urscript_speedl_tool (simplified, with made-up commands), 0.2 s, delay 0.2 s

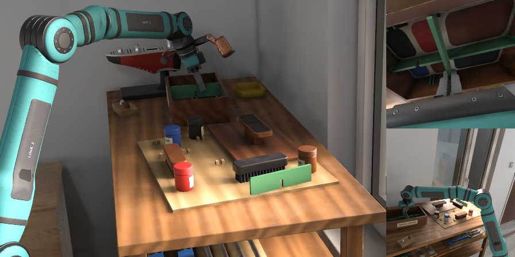R -9 587 2109, 31 95 3, -9 0 100, 5. Base. Camera 1472, -2 33 94, 100 7 0

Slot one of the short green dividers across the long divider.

speedl(in_tool([0.015, -0.002, 0.048, 0.00, 0.00, 0.00]), a=5)
rq_move(255)
set_base([0.000, 0.000, 0.00])
